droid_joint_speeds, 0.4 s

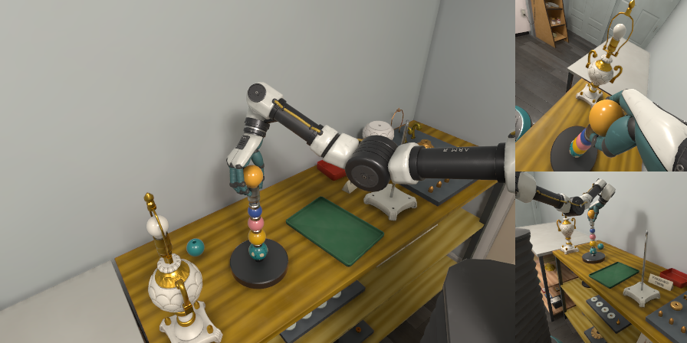R joints 60 18 54 52 -109 -50, 585 -274 304, -22 13 -97, 50 87 0, 25, tips 16 26 124, 24 66 125, 6 66 125, -10 43 56, -22 42 51. Torso joints 443. Base. Camera 302 373 855, 31 -75 -58, -94 -34 -6

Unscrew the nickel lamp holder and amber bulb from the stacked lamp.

[-0.56, 0.11, 1.01, -0.06, 0.37, 1.20, 0.57, 0.000, -0.042, 0.005, 0.001, 0.036, 0.003, 0.000, 0.033, 0.003, 0.001, -0.001, 0.005, -0.001, -0.003, 0.008, 0.000, 0.000, 0.000, 0.000]
